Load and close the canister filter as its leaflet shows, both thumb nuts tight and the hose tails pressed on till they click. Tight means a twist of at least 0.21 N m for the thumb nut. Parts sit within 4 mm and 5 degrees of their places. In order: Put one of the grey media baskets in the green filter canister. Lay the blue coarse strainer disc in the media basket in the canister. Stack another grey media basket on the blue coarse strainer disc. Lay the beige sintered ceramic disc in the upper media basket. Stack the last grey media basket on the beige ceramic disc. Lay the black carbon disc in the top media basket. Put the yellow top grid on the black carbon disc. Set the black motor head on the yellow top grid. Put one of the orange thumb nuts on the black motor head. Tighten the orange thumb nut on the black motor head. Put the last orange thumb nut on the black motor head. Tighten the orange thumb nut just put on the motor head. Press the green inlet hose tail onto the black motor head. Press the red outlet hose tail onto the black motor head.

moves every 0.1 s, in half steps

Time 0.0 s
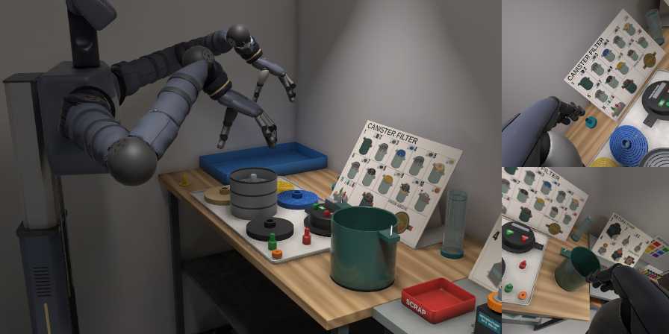C518 R495592589500600500599500511096t515488623i521606624m504606625r487607622l472604602e442582521 L514590710500600500401500488096t515512623i521394624m504394625r487393622l472396602e438563767

hold
R500496500 L500496500
R500486500e500488500 L500488500e500488500
R500474500e499472498 L500474500e500474500
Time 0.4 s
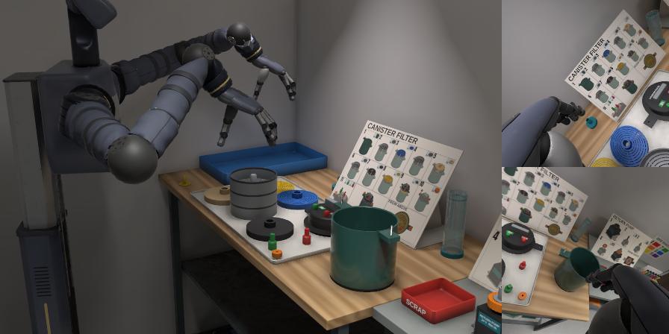C518 R495590589500600500599500511096t515488623i521606624m504606625r487607622l472604602e442581521 L514588710500600500401500488096t515512623i521394624m504394625r487393622l472396602e438562767

R500464500e500464500 L499462498e500464500
R497454500e504460502 L497452500e502458499
R497450500e504456502 L500450500e500454500
R500452500e501456502 L500454500e500456500
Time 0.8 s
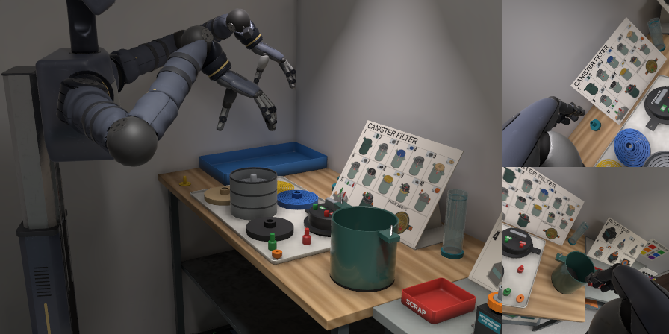C518 R495580589500600500599500511096t515488623i521606624m504606625r487607622l472604602e442572521 L514578710500600500401500488096t515512623i521394624m504394625r487393622l472396602e438553766

R501456502e500456500 L500458500e500458500
R500460500e500458500 L500460500e500458500
R500460500e500460500 L500460500e500458500
R500458500e500458500 L498458501e500458500
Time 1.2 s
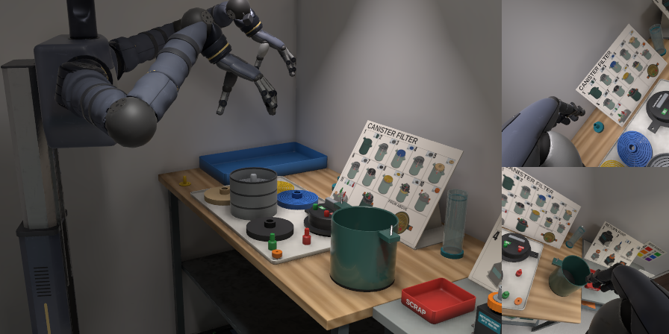C518 R495571589500600500599500511096t515488623i521606624m504606625r487607622l472604602e442563521 L514569710500600500401500488096t515512623i521394624m504394625r487393622l472396602e438543766

R500458500e499456498 L498458501e500458500
R498460501e499458498 L500460500e500460500
R498462501e500462500 L500462500e500462500
R500462500e500464500 L500460500e500462500
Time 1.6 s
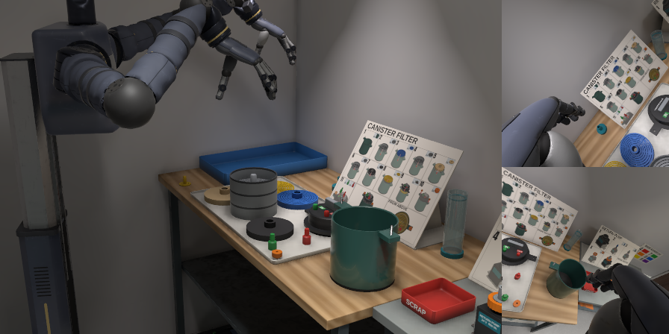C518 R495562589500600500599500511096t515488623i521606624m504606625r487607622l472604602e442554521 L514560710500600500401500488096t515512623i521394624m504394625r487393622l472396602e438535766

R500462500e500462500 L500460500e500460500
R499460498e500460500 L500460500e500460500
R499462498e499462498 L500464500e500462500
R500470500e496464498 L500470500e498466501
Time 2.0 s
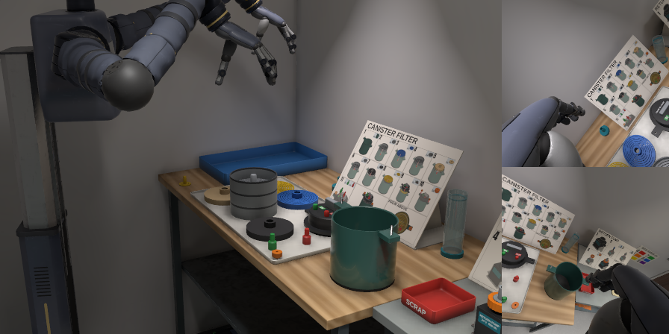C518 R495554589500600500599500511096t515488623i521606624m504606625r487607622l472604602e442545521 L514552710500600500401500488096t515512623i521394624m504394625r487393622l472396602e438526766

R500482500e495472497 L500482500e500474503
hold
hold
hold
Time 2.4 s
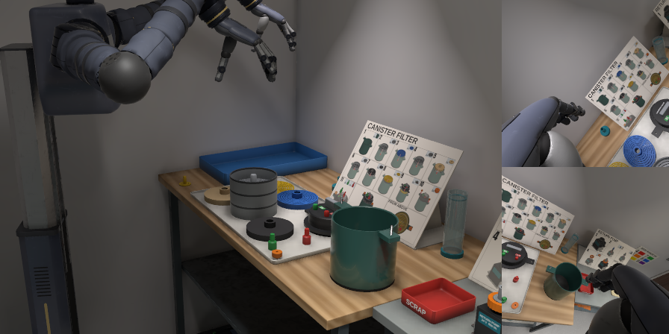C518 R495552589500600500599500511096t515488623i521606624m504606625r487607622l472604602e441542521 L514550710500600500401500488096t515512623i521394624m504394625r487393622l472396602e438523767

hold
hold
L497498500 B500500499
B500500494
B500500485
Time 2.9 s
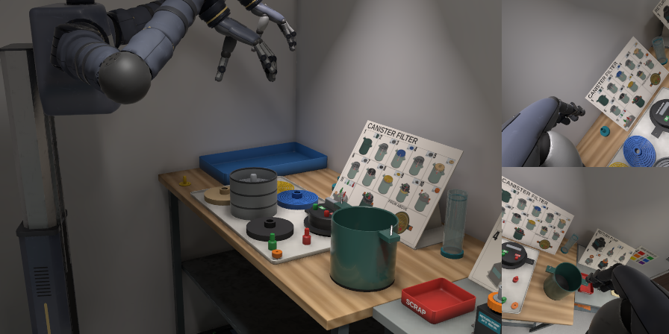C518 R494552589500600500599500511096t515488623i521606624m504606625r487607622l472604602e441542521 L514550710500600500401500489096t515512623i521394624m504394625r487393622l472396602e438523766

B500500475
L502498496 B500500466
R499500496 B500500458
L501498494 B500500451
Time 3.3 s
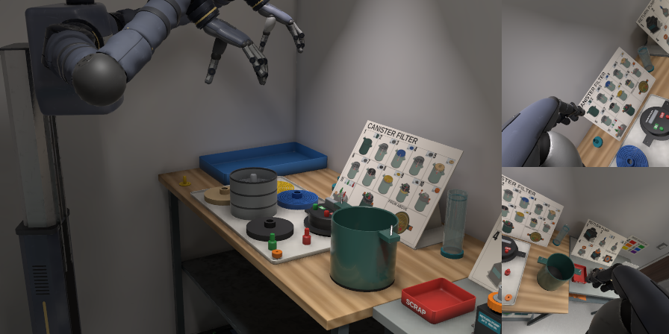C518 R488552578500600500600500501096t515488623i521606624m504606625r487607622l472604602e428542515 L520550696500600500400500499096t515512623i521394624m504394625r487393622l472396602e450523760

B500500445
L499500498 B500500439
R499500498 B500500433
B500500428
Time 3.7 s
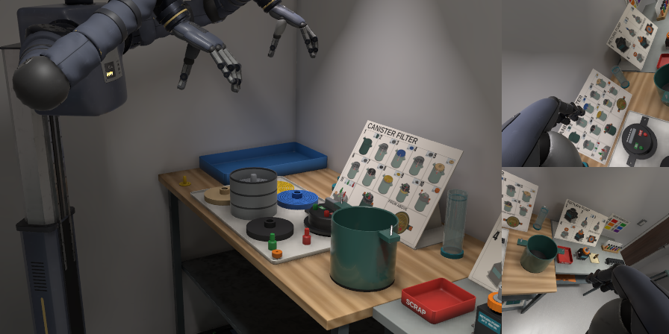C518 R474552558500600500599500483096t515488623i521606624m504606625r487607622l472604602e403542507 L527550668500600500401500517096t515512623i521394624m504394625r487393622l472396602e470523744

B500500424
B500500421
R497498500 B500500419
L497498500 B500500418
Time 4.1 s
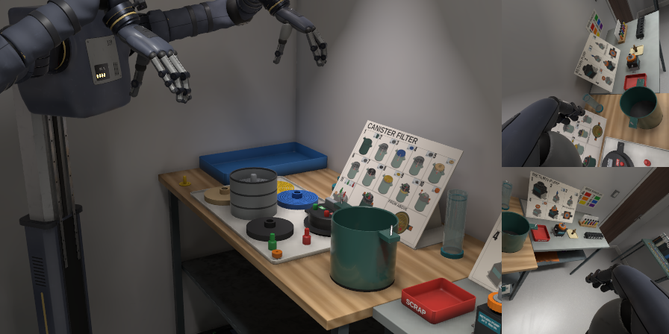C518 R450552537500600500592500460096t515488623i521606624m504606625r487607622l472604602e370542505 L528550631500600500408500540096t515512623i521394624m504394625r487393622l472396602e490523719

B500500419
B500500420
B500500422
B500500425
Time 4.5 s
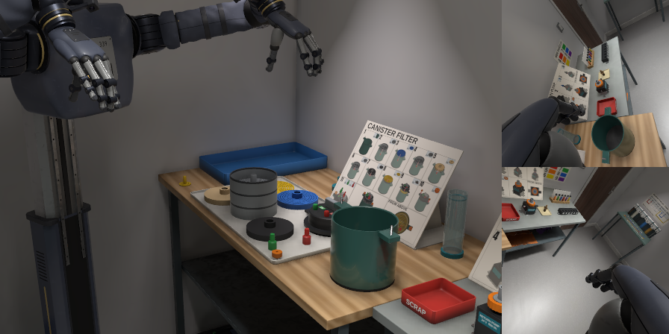C518 R421552522500600500579500439096t515488623i521606624m504606625r487607622l472604602e336542510 L520550595500600500421500561096t515512623i521394624m504394625r487393622l472396602e505523688

B500500429
B500500434
B500500439
L502500503 B500500446
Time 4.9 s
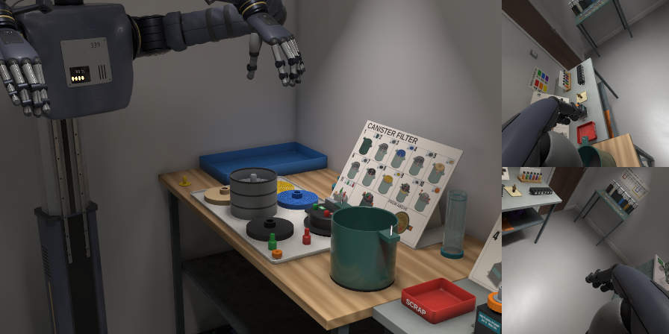C518 R395552515500600500565500424096t515488623i521606624m504606625r487607622l472604602e309542521 L506550567500600500435500576096t515512623i521394624m504394625r487393622l472396602e511523661

B500500453
B500500461
R504500502 B500500469
L502500503 B500500478
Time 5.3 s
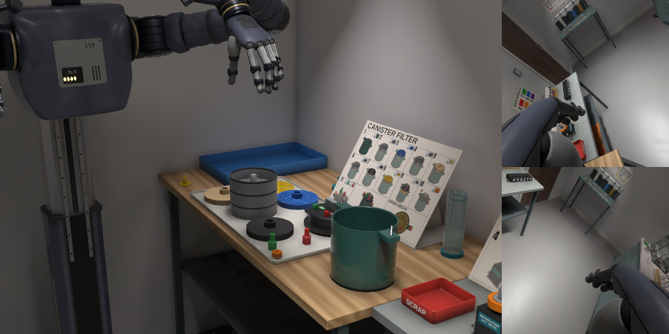C518 R379552514500600500555500417096t515488623i521606624m504606625r487607622l472604602e294542530 L495550551500600500445500583096t515512623i521394624m504394625r487393622l472396602e512523645

B500500487
L502500503 B501500495
B506500500
R503500500 B514500501
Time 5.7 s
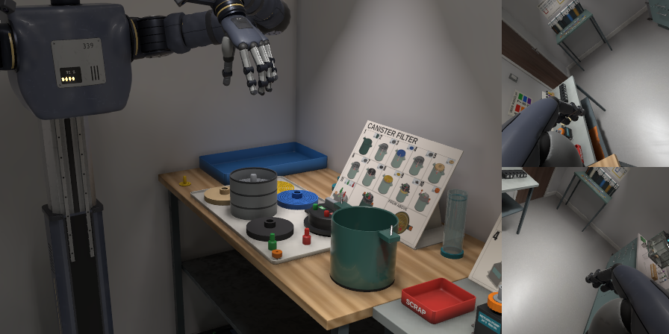C518 R376552513500600500553500415096t515488623i521606624m504606625r487607622l472604602e292542531 L494550548500600500447500585096t515512623i521394624m504394625r487393622l472396602e512523641

B525500501
B534500500
B543500500
B550500500
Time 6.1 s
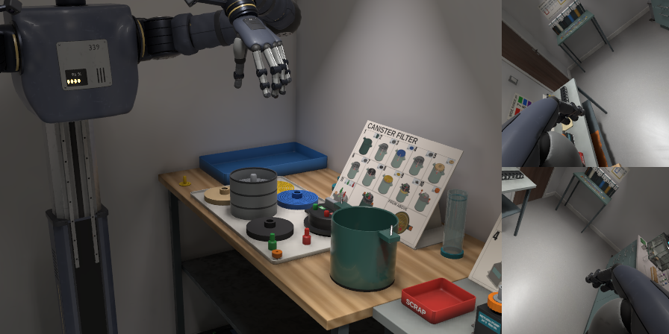C518 R384552502500600500553500415096t515488623i521606624m504606625r487607622l472604602e300542519 L501550537500600500446500584096t515512623i521394624m504394625r487393622l472396602e520523629

B556500501
B560500501
B564500500
B566500500
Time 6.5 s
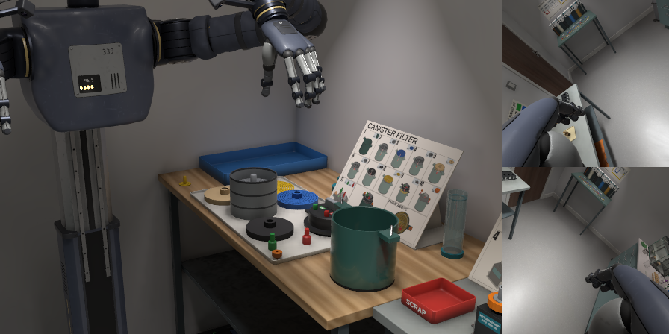C518 R398552480500600500553500415096t515488623i521606624m504606625r487607622l472604602e314542497 L515550515500600500446500584096t515512623i521394624m504394625r487393622l472396602e533523607

B566500500
B564500500
B561500500
B557500500
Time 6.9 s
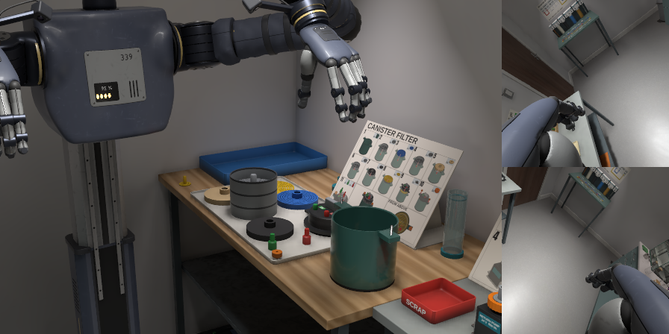C518 R414553455500600500553500415096t515488623i521606624m504606625r487607622l472604602e329542473 L531550490500600500446500584096t515512623i521394624m504394625r487393622l472396602e548523584

B552500500
B545500501
B536500501
B527500500
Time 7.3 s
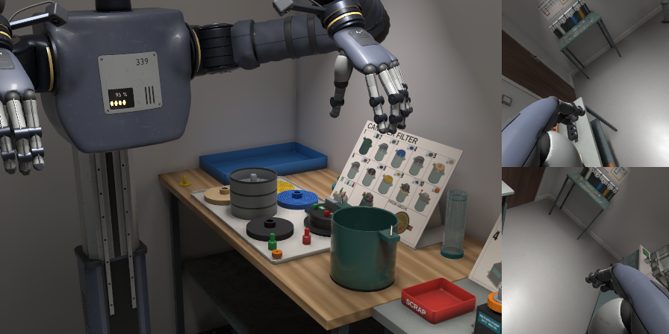C518 R425553438500600500554500416096t515488623i521606624m504606625r487607622l472604602e340542456 L542551473500600500446500584096t515512623i521394624m504394625r487393622l472396602e559523567

R496496508 B518500500
B508500500
B502500505
B499500514
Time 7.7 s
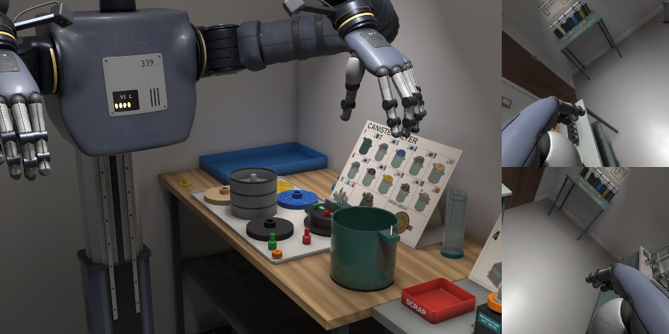C518 R428552434500600500554500416096t515488623i521606624m504606625r487607622l472604602e343542452 L545550470500600500446500584096t515512623i521394624m504394625r487393622l472396602e562523563

B499500528
L504500502 B500500540
R509500498 L508502501 B501500551
B500500559
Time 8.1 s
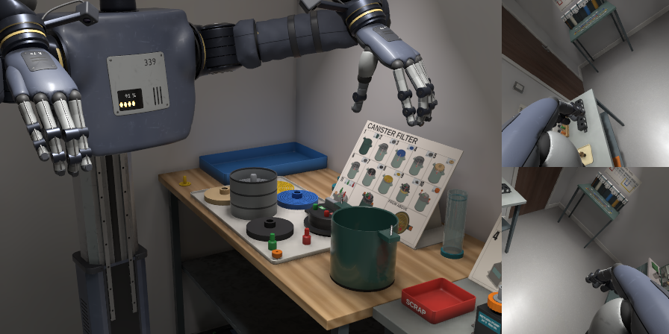C518 R442552435500600500563500422096t515488623i521606624m504606625r487607622l472604602e356542443 L554550484500600500437500578096t515512623i521394624m504394625r487393622l472396602e561523579

R504500502 B500500566
L499498506 B500500571
B500500575
B500500577
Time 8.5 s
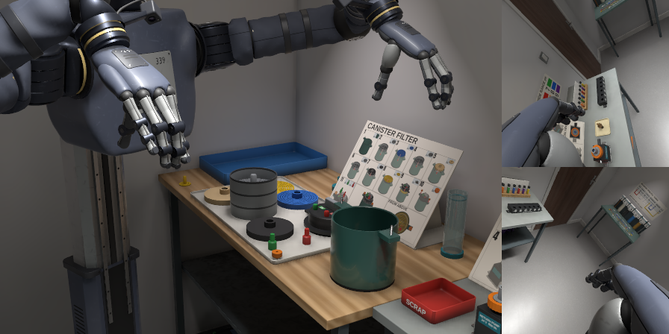C518 R470552442500600500578500437096t515488623i521606624m504606625r487607622l472604602e384542431 L569550514500600500422500562096t515512623i521394624m504394625r487393622l472396602e556523607

B500500576
B500500573
B500500569
B500500562
